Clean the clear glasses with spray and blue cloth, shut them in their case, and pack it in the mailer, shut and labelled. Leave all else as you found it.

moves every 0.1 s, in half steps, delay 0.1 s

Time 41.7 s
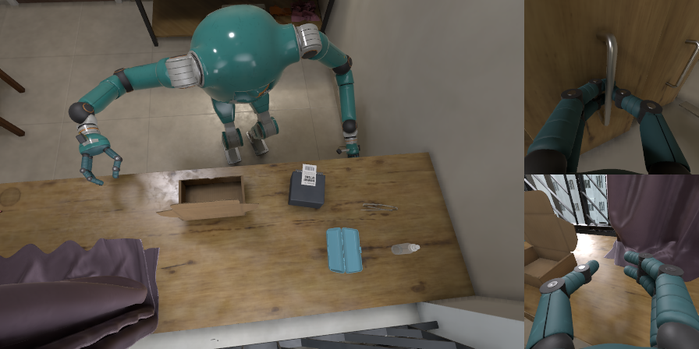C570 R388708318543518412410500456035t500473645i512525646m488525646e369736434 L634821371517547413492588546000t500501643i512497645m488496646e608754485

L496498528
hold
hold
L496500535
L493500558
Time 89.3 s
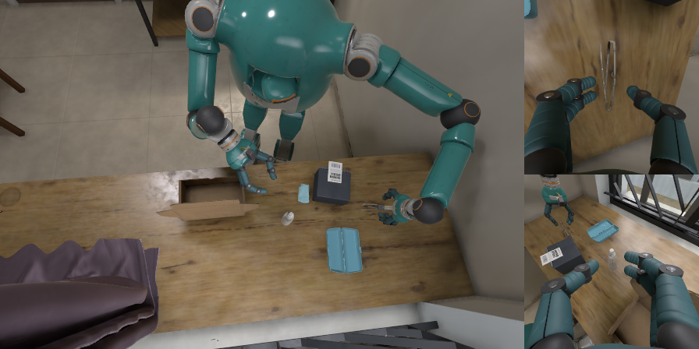C570 R514683309564558449437500422036t500473646i512526647m488526647e456712374 L621731303501595532510468594043t500530645i512470646m488471646e648665352

L505548511511500498500t500500501
L503536512t500501500
L501520509
hold
Lm500499501
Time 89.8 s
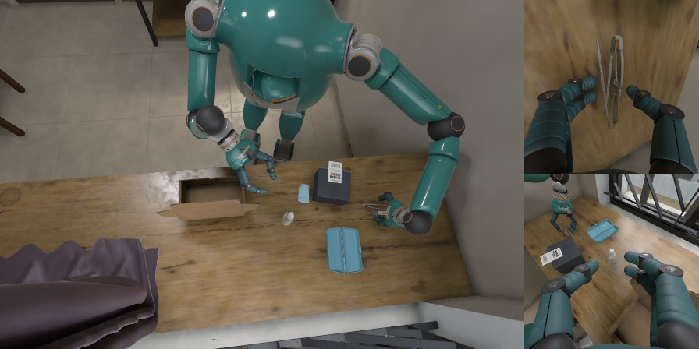C570 R514683309564557449438500422036t500473646i512526647m488526647e456712374 L622740305502592538510462592041t500530646i512472646m488472646e647670351

Li500499501m500498501
hold
Li500498501m500497501
L500500500t500498500i500500501m500500501
Lt500495500i500504500m500504500
Lt500495500i500505500m500505500
Lt500495500i500505500m500505500
Lt500495500i500505500m500505500
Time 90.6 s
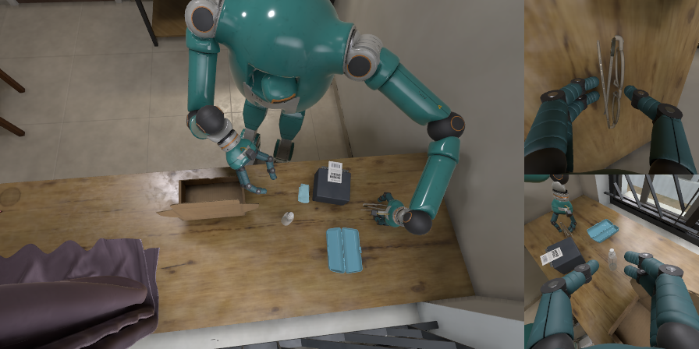C570 R514683309564557449438500422036t500473646i512526647m488526647e456712374 L622740305502592538510462592032t500526646i512476647m488476647e647670351

Lt500495500i500505500m500505500
Lt500495500i500505500m500505500
Lt500495500i500505500m500505500
Lt500495500i500505500m500505500
Lt500495500i500505500m500505500
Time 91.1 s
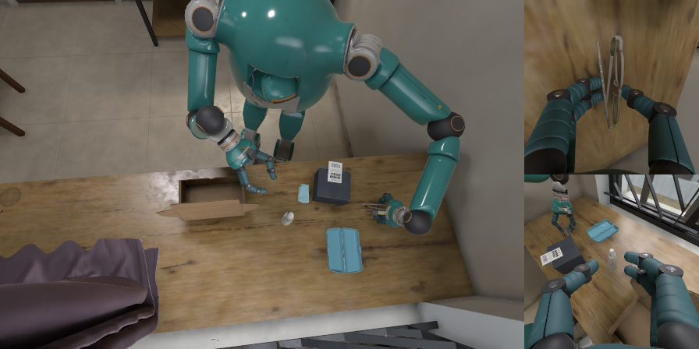C570 R514683309564557449438500422036t500473646i512526647m488526647e456712374 L622740305502592539510461592018t500518646i512483647m488483647e647670351

Lt500495500i500505500m500505500
Lt500495500i500506500m500505500
Lt500495500i500506500m500505500
Lt500495500i500506500m500505500
Lt500495500i500506500m500506500
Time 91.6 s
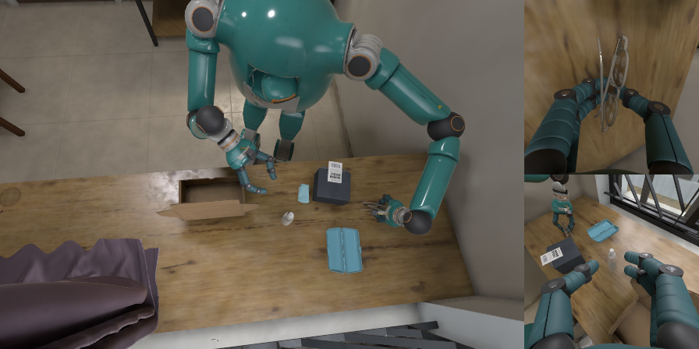C570 R514683309564557449438500422036t500473646i512526647m488526647e456712374 L622740305502592538510462592005t500512646i512490647m488489647e647670351

Lt500498499i500502499m500501499
Lt500494497i500505498m500505498
Lt500489495i500508496m500508496
Lt500487494i500509496m500510496
Lt500490495m500509496
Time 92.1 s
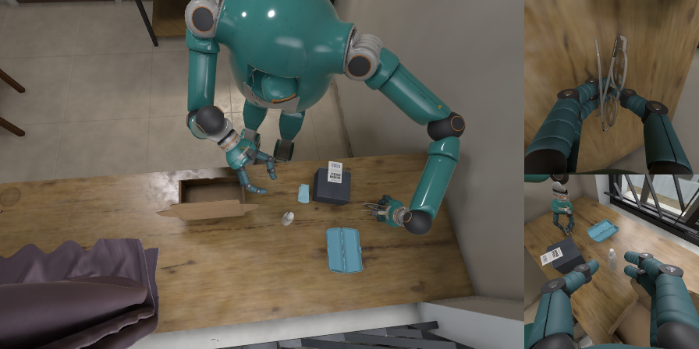C570 R514683309564557449438500422036t500473646i512526647m488526647e456712374 L622740305502592538510462592000t500508645i512493646m488492646e647670351

Lt500493497i500505498m500507497
hold
hold
hold
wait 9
L500488500
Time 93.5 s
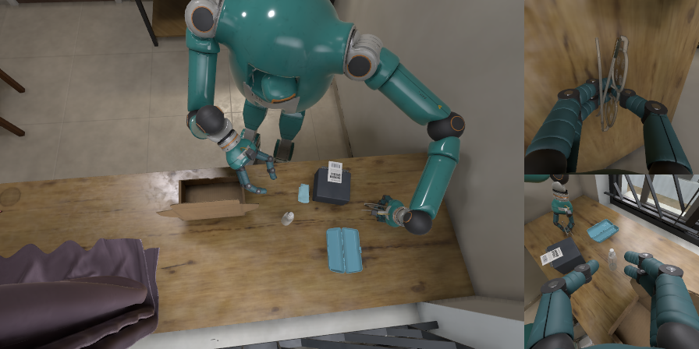C570 R514683309564557449438500422036t500473646i512526647m488526647e456712374 L622740305502592539510462592000t500508645i512494646m488492646e647670351

L500472500
L500454500
L498440501
L500438500e507460500
L500444500e506454499
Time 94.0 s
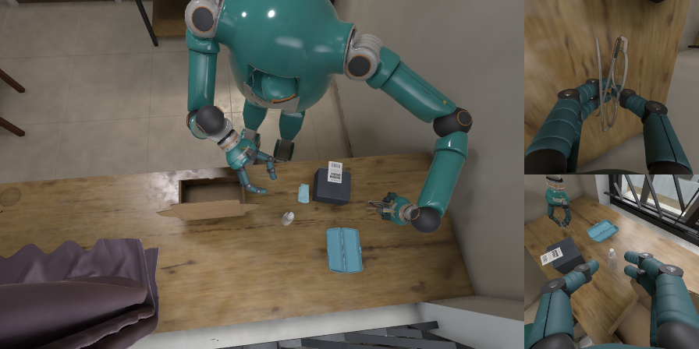C570 R514683309564557449438500422036t500473646i512526647m488526647e456712374 L622727305502592538510462592000t500508645i512494646m488492646e648662352

L500462500e503466498
hold
Li500504499
L500500500
Rt500502500i500499500m500498500
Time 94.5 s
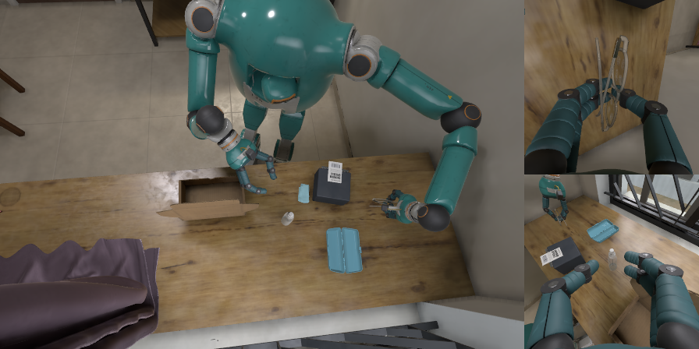C570 R514683309564557449438500422036t500473646i512526647m488526647e456712374 L622722305502592539510462592000t500508645i512494646m488492646e649658351

R497502502509508499500t500505500i500495500m500494500 L482494497499496503500
R491502505520516497500t500505500 L455484492497490507500
R486502508527520498500t500505500i500495500m500494500e489484486 L432476485496486509500
R486504508527522498500t500504500i500495500e472478482 L417470483496482512500
R486506508527522498500t500505499i500497500m500496499e472478482 L408466484494482513500
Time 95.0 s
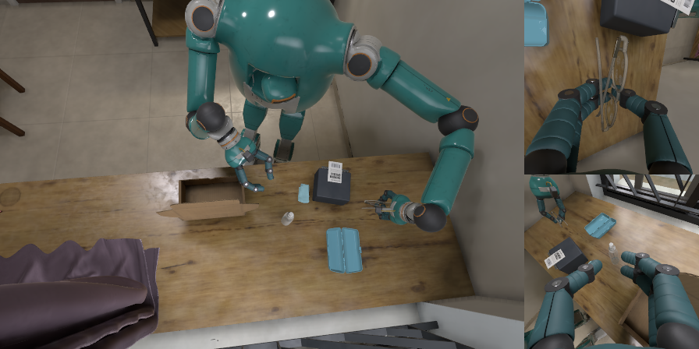C570 R511684311557565451427514433024t500479646i512520647m488519647e453709371 L608717302492593536503464593000t500508645i512494646m488492646e646660348

R487506510528522499500t500501500i500499500m500499500e475476482 L407466482494480513500
R487504510528522499500t500501500i500499500e477474481 L406466480493480516500
R486504508528520497500e478474483 L407466482493480516500
R488506507528520497500e478476483 L405468483495480515500
R486504508527522498500e479474485 L405466483495480515500
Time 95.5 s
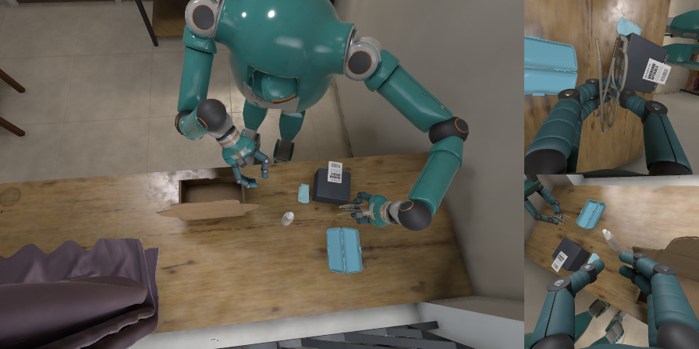C570 R507685313549576458416530456020t500481645i512518646m488518647e447702366 L581707297474593527490469595000t500508645i512494646m488492646e640664341

R486504508527522498500e477474486 L405466483495480515500
R488504507527520498500e478472487 L407466482492480514500
R486506508529522498500e479474489 L407468482492480514500
R486504508528522497500e479474489 L407466482495480515500
R486504508527522498500e478476490 L406466480495480515500
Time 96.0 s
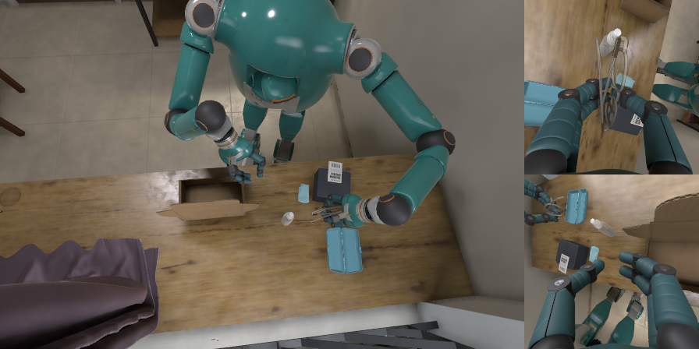C570 R503687316543585470410540484020t500481645i512518646m488518647e441695363 L555698292457589516476472593000t500508645i512494646m488492646e631667333

R486504508527520498500e479476492 L407468482495480515500
R486504508527520498500e479474492 L405468483493480516500
R486506508528522497500e478474495 L405468483492480514500
R486506508527522498500e478476495 L405478483494480513500m500507497
R485504507527522498500e479476496 L402490482493478516500
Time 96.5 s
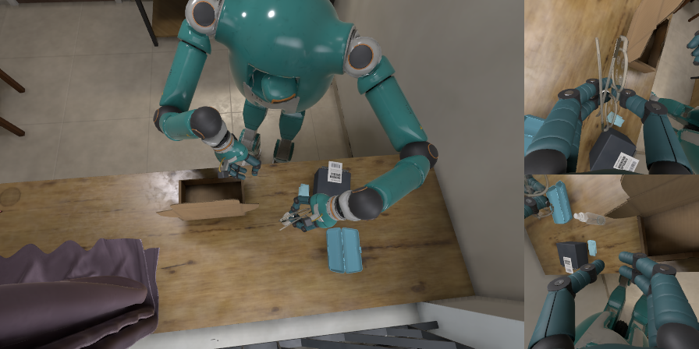C570 R499688318540590484410542514020t500481645i512518646m488518647e435688361 L528689286444583501462473588000t500508645i512494646m488492646e617669325

R491504505520514497500e485484498 L410508482495480515500t500492497i500505498m500508497
R497500502 L420516483494484513500t500491496i500506498m500509497
L436524487495486510500t500490495i500507497m500510496
R500498500500500500500 L447522490496488509500
L466514495499492505500t500492496i500504498m500508497
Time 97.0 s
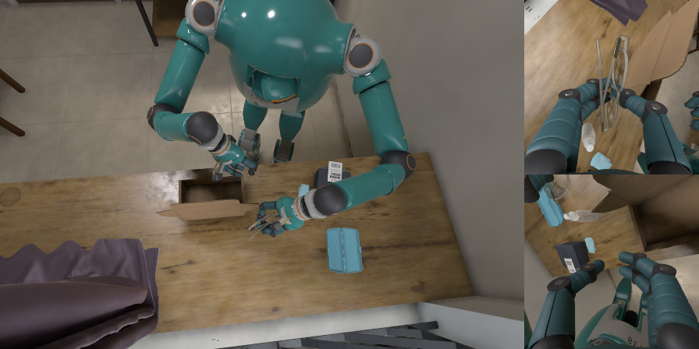C570 R498689319540591490412541524020t500481645i512518646m488518647e433686361 L507693282436576489452472583000t500508644i512494646m488493646e606676321

R502500499 L487506498t500494498i500503499m500507498
Lm500507497
hold
Lt500493497
B501499506
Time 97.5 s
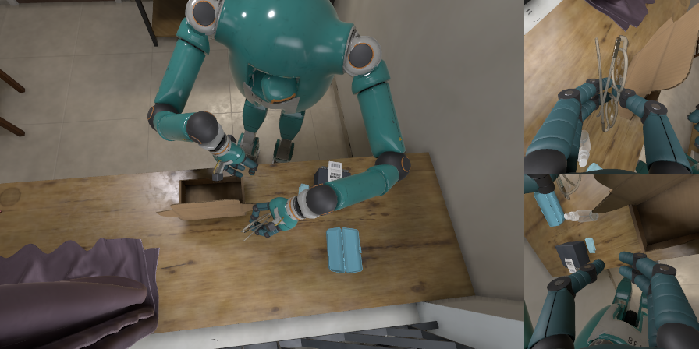C570 R498689319540591490412541524020t500481645i512518646m488518647e433686361 L505694282436576488451471582000t500509645i512494646m488493646e605677321

B503497519
B506495535
B508493549
B510491560
B511490566
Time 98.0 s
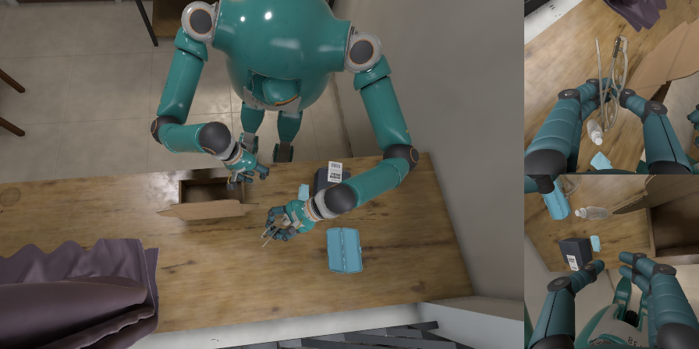C570 R510689313541591496409541510020t500481645i512518646m488518647e440686345 L523694278438576479439472574000t500508645i512494646m488493646e615677331

B511490566
B511491561
B509493553
R500500500 B507494541
B504496526
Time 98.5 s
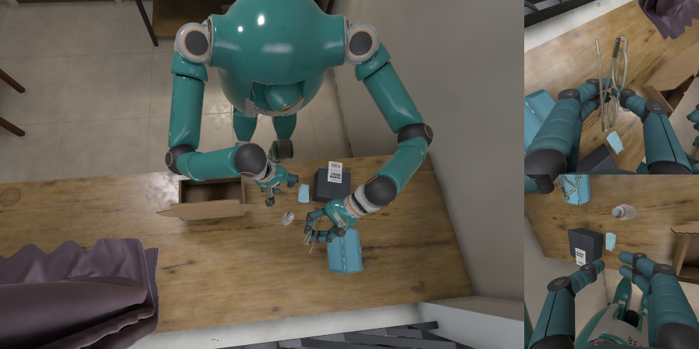C570 R529689308541591505409541490020t500481645i512518646m488518647e453686324 L549694276444576466425471559000t500508645i512494646m488493646e628677348

hold
hold
hold
hold
R500504496 L499504498
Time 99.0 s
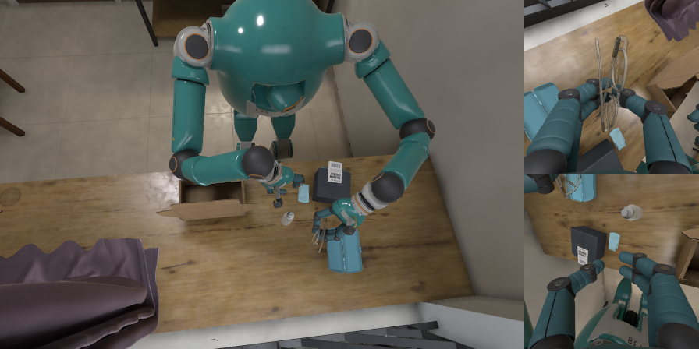C570 R530689308541591505409541489020t500481645i512518646m488518647e454686322 L551694276445576465424471558000t500508645i512494646m488493646e629677350

R500520481e480490498 L499520498
R502536461e464480494 L497538499
R502548450e467482496 L496548498
R503552447500502500500e484496500 L496552498
R501544452 L496546498
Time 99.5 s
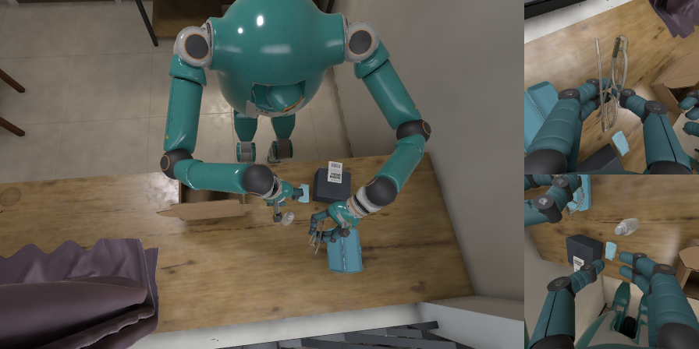C570 R530699298540591505409541490020t500481645i512518646m488518647e448683322 L550704275445576465424471558000t500508645i512494646m488493646e628682352

R500536462 L497538499499502498500
R499520479 L500520500
L500506500500500500500
R500500500
hold
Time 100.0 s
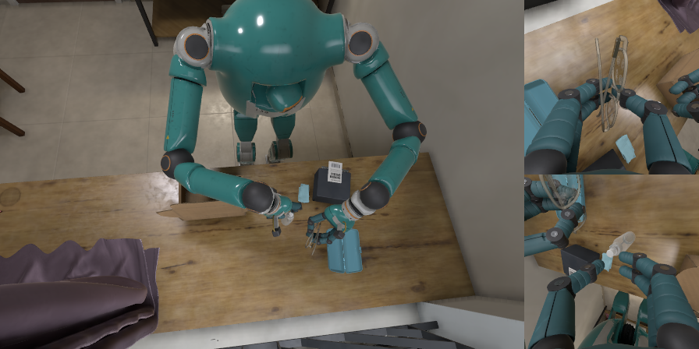C570 R530704292540591505409541490020t500481645i512518646m488518647e449684322 L550709275445576465424472559000t500508645i512494646m488493646e627684353

hold
R501500502e486480492
Re471458487
R500498500e468446487
Re471446487
Re475446490
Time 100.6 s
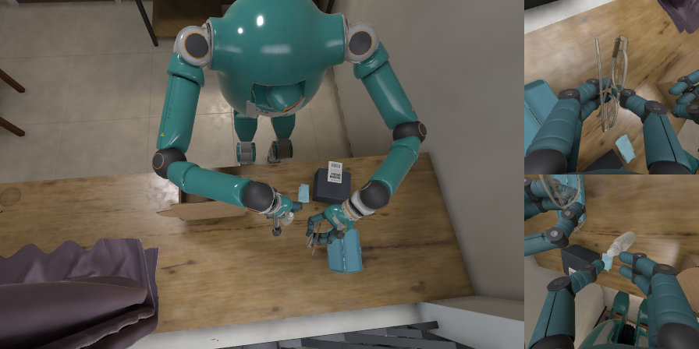C570 R530704292540591505409541490020t500481645i512518646m488518647e442674319 L550709275445576465424472559000t500508645i512494646m488493646e627684353

R502500499e479444489
Re486456492
hold
hold
hold
